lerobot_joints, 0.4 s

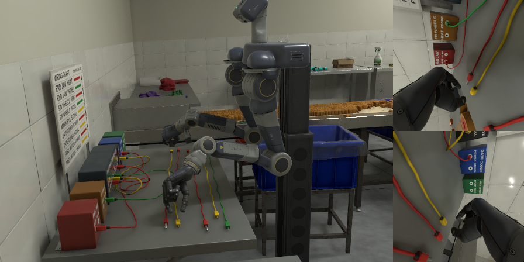R joints 18 -9 -14 114 -38 -62 -15, 410 -354 54, -1 -71 -71, 100 -1 -1, 11, tips 15 28 124, 15 65 126, 6 44 74, -10 40 66, -21 39 59. L joints 15 -9 -1 114 -30 -57 -24, 404 403 54, -1 71 -70, -100 -2 0, 12, tips 16 -28 124, 15 -66 126, 6 -43 74, -10 -40 66, -21 -39 59. Torso joints 646. Base. Camera 406 1492 589, -7 -97 -25, -100 8 -5
{"right_j1.pos": 17.8, "right_j2.pos": -9.3, "right_j3.pos": -14.0, "right_j4.pos": 114.3, "right_j5.pos": -38.4, "right_j6.pos": -62.4, "right_j7.pos": -15.4, "right_grip.pos": 12, "right_thumb_x.pos": 15.2, "right_thumb_y.pos": 28.3, "right_thumb_z.pos": 124.3, "right_index_x.pos": 15.1, "right_index_y.pos": 65.3, "right_index_z.pos": 125.7, "right_middle_x.pos": 6.4, "right_middle_y.pos": 43.7, "right_middle_z.pos": 73.8, "right_ring_x.pos": -9.7, "right_ring_y.pos": 40.3, "right_ring_z.pos": 66.3, "right_little_x.pos": -21.4, "right_little_y.pos": 38.9, "right_little_z.pos": 59.0, "left_j1.pos": 15.4, "left_j2.pos": -8.9, "left_j3.pos": -0.9, "left_j4.pos": 114.0, "left_j5.pos": -29.7, "left_j6.pos": -56.8, "left_j7.pos": -24.1, "left_grip.pos": 12, "left_thumb_x.pos": 15.5, "left_thumb_y.pos": -27.7, "left_thumb_z.pos": 124.4, "left_index_x.pos": 15.4, "left_index_y.pos": -65.7, "left_index_z.pos": 125.8, "left_middle_x.pos": 6.2, "left_middle_y.pos": -43.1, "left_middle_z.pos": 74.1, "left_ring_x.pos": -9.8, "left_ring_y.pos": -40.0, "left_ring_z.pos": 65.8, "left_little_x.pos": -21.5, "left_little_y.pos": -38.8, "left_little_z.pos": 59.2, "t1.pos": 646.2, "forward.pos": 0.0, "left.pos": 0.0, "turn_left.pos": 0.0}

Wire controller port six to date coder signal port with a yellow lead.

{"right_j1.pos": 17.8, "right_j2.pos": -10.8, "right_j3.pos": -13.8, "right_j4.pos": 112.3, "right_j5.pos": -39.9, "right_j6.pos": -59.2, "right_j7.pos": -12.9, "right_grip.pos": 11, "right_thumb_x.pos": 15.0, "right_thumb_y.pos": 28.4, "right_thumb_z.pos": 124.3, "right_index_x.pos": 15.0, "right_index_y.pos": 65.0, "right_index_z.pos": 125.6, "right_middle_x.pos": 6.3, "right_middle_y.pos": 44.1, "right_middle_z.pos": 73.5, "right_ring_x.pos": -9.8, "right_ring_y.pos": 40.0, "right_ring_z.pos": 65.9, "right_little_x.pos": -21.5, "right_little_y.pos": 38.9, "right_little_z.pos": 58.4, "left_j1.pos": 15.6, "left_j2.pos": -10.0, "left_j3.pos": -0.6, "left_j4.pos": 112.1, "left_j5.pos": -29.8, "left_j6.pos": -54.1, "left_j7.pos": -22.8, "left_grip.pos": 12, "left_thumb_x.pos": 16.2, "left_thumb_y.pos": -27.7, "left_thumb_z.pos": 124.3, "left_index_x.pos": 15.2, "left_index_y.pos": -65.9, "left_index_z.pos": 125.7, "left_middle_x.pos": 6.6, "left_middle_y.pos": -43.1, "left_middle_z.pos": 74.1, "left_ring_x.pos": -9.8, "left_ring_y.pos": -40.1, "left_ring_z.pos": 66.0, "left_little_x.pos": -21.3, "left_little_y.pos": -38.8, "left_little_z.pos": 59.2, "t1.pos": 646.2, "forward.pos": 0.0, "left.pos": 0.0, "turn_left.pos": 0.0}
